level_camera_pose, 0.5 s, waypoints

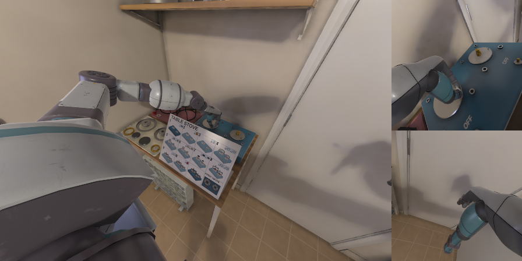R 652 442 162, 0 100 0, 71 0 71, 119, tips 21 -14 152, 30 130 154, 6 130 155. L 127 583 707, 7 100 1, -90 7 -42, 0, tips 21 -44 153, 24 -72 155, 9 -56 79. Base. Head 45 42. Camera 688, 0 67 74, 100 0 0
R663610291500600500571500571119t500500500i500500500m500500500 L532646427507600501410507458000t500500500i500500500m500500500 B500500500 E500500

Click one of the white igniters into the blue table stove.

R663611291 L532646427507600500410507458006t501504500i500496500
